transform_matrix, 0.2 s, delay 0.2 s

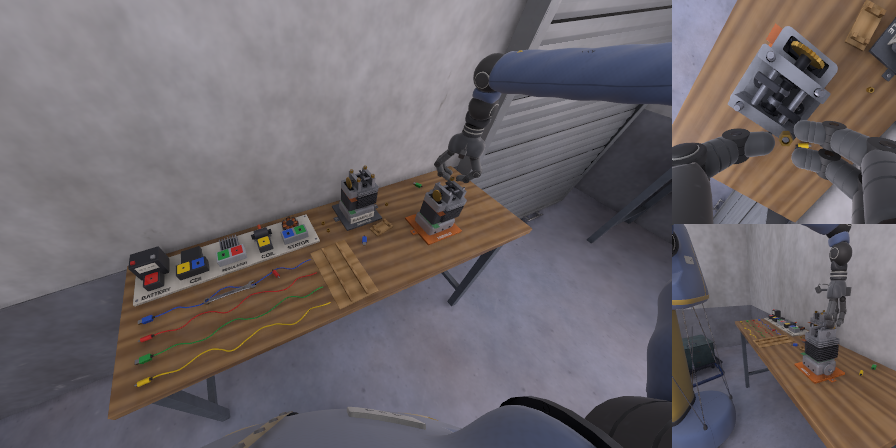R 864 -493 215, -1 0 -100, 61 79 0, 18, tips 0 -21 159, 15 19 160, -15 19 160. Base. Head -4 47. Camera 137 -13 796, 67 -4 -74, -6 -100 0
matrix: -0.794 0.608 -0.007 0.864 0.608 0.794 0.001 -0.493 0.006 -0.003 -1.000 0.215; gripper: 0.018; thumb: 0.000 -0.021 0.159; index: 0.015 0.019 0.160; middle: -0.015 0.019 0.160
base: 0.000 0.000 0.000
head: -0.063 0.829

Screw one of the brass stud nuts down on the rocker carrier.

matrix: -0.990 -0.140 -0.009 0.865 -0.140 0.990 -0.003 -0.493 0.009 -0.002 -1.000 0.214; thumb: 0.000 -0.022 0.159; index: 0.015 0.019 0.161
head: -0.060 0.828
